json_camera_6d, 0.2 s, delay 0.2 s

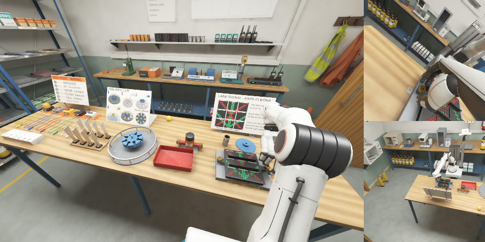R 465 239 653, -2 83 55, -14 54 -83, 41, tips 21 36 176, 34 97 178, 9 98 177, -14 57 87, -31 57 78. Base. Camera 656, 0 -81 -59
{"arm": {"position": [0.465, 0.239, 0.653], "rotation": [0.991, 0.088, -0.105, -0.136, 0.545, -0.827], "gripper": 0.041, "thumb": [0.021, 0.036, 0.176], "index": [0.034, 0.097, 0.178], "middle": [0.009, 0.098, 0.177], "ring": [-0.014, 0.057, 0.087], "little": [-0.031, 0.057, 0.078]}, "base": [0.000, 0.000, 0.000]}

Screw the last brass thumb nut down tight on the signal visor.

{"arm": {"position": [0.463, 0.238, 0.652], "rotation": [0.764, -0.381, 0.521, 0.645, 0.404, -0.649], "gripper": 0.041, "thumb": [0.021, 0.036, 0.176], "index": [0.033, 0.097, 0.178], "middle": [0.009, 0.097, 0.177], "ring": [-0.014, 0.057, 0.092], "little": [-0.030, 0.056, 0.083]}, "base": [0.000, 0.000, 0.000]}
